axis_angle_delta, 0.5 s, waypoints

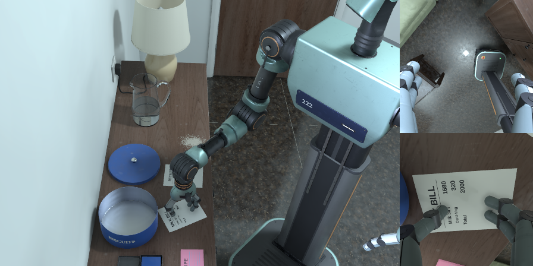R 413 -284 825, 0 0 -100, -95 32 0, 53, tips 0 -36 146, 12 34 147, -12 34 147. L 411 362 1284, 0 0 -100, 0 -100 0, 126, tips 0 75 145, 12 -74 147, -12 -74 147. Camera 1075 334 2149, -53 -45 -72, -69 72 6

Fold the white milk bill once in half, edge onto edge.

right position: 0.0 0.0 -1.0; gripper: 5.9; thumb: 0.0 -0.3 0.0; index: 0.0 0.3 0.0; middle: 0.0 0.3 0.0
left position: 0.0 0.0 0.0; rotation: 0.50 -0.86 0.08 0.1
